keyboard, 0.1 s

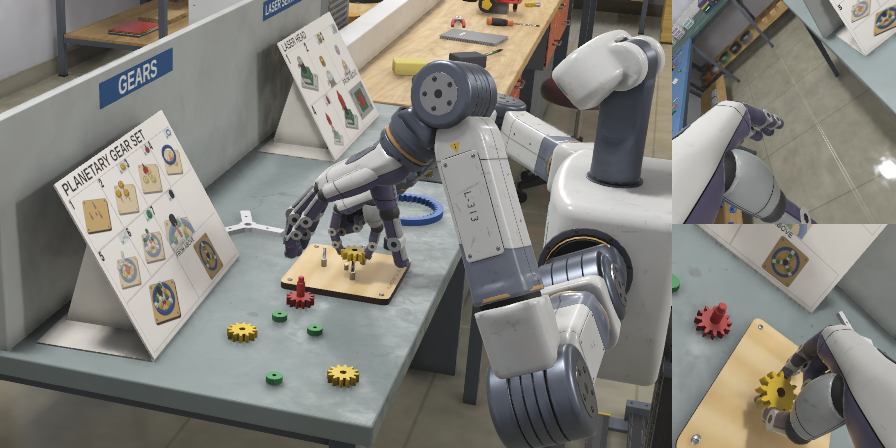R 68 759 1796, 0 100 0, -96 0 27, 20, tips 15 22 124, 15 69 125, 6 45 62, -10 42 56, -22 41 51. L 39 489 1157, 0 100 0, 96 0 -27, 96, tips 15 12 123, 21 -106 124, 4 -106 125, -13 -107 122, -28 -104 102. Camera 828, 2 37 93, 100 -5 0

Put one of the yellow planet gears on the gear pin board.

R> f6 x15
